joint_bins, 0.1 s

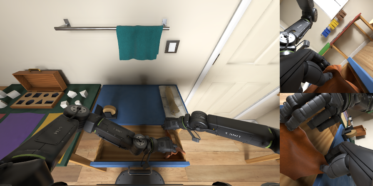R joints 55 71 -89 128 -113 32 141, 376 -166 829, 33 0 -95, 0 100 0, 0, tips 15 35 103, 19 47 105, 8 47 105, -8 36 47, -18 35 43. L joints 62 17 -116 116 -23 -24 76, 258 -166 827, 9 -52 -85, 0 85 -53, 0, tips 13 -34 103, 20 -46 105, 4 -46 104, -8 -36 47, -18 -35 43. Torso joints 713. Base. Head 0 46. Camera 133 -2 1384, 69 0 -72, 0 -100 0

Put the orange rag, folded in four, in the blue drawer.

126 127 127 126 126 126 128 0 128 128 128 128 128 128 128 128 128 128 128 128 128 128 128 125 128 129 125 126 130 128 0 128 128 128 128 128 128 128 128 128 128 128 128 128 128 128 128 128 128 128 128 128
